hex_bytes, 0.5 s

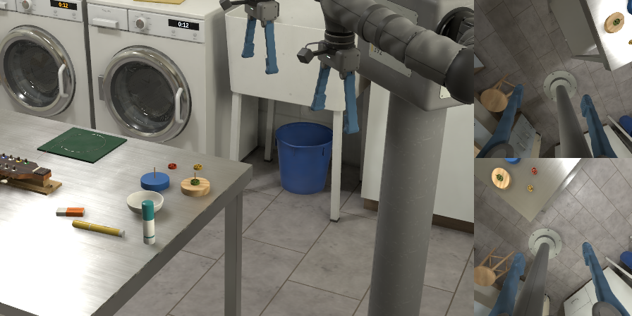R 65 659 1934, 0 100 0, -42 0 91, 124. L 219 668 1593, 0 100 0, -43 0 90, 124. Camera 1748, 0 44 90, 100 -1 0

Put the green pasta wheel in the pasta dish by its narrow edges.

80080080080080080000096092386C7FF8017C9529
